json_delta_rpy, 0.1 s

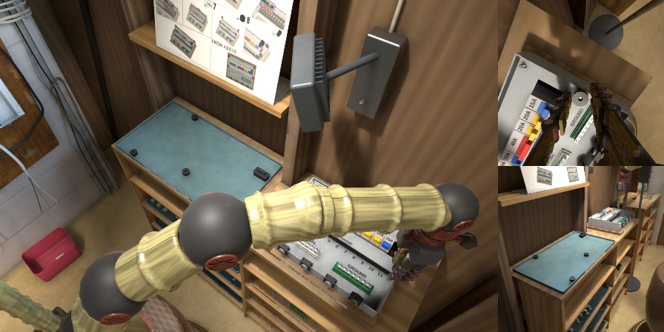R 527 -497 106, 0 0 -100, -89 -45 0, 29. Base. Camera 65 -386 919, 51 35 -79, 55 -84 -1

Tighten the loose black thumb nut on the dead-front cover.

{"arm": {"position": {"x": -0.1, "y": 0.4, "z": 0.1}, "rotation": {"roll": 0.0, "pitch": 0.0, "yaw": -5.2}, "grip": 0.13}}
